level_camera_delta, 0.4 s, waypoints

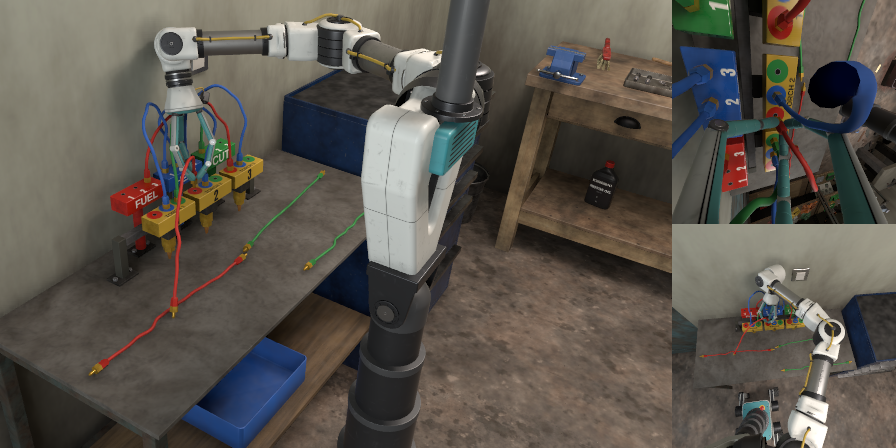R -266 737 1351, 20 93 -31, 51 -37 -77, 8, tips 0 -15 197, 5 2 199, -10 5 199. Base. Camera 929, 4 53 85, 100 -8 0

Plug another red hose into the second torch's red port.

R501504499499500499518t500519494i468484483m532483484 B500500500
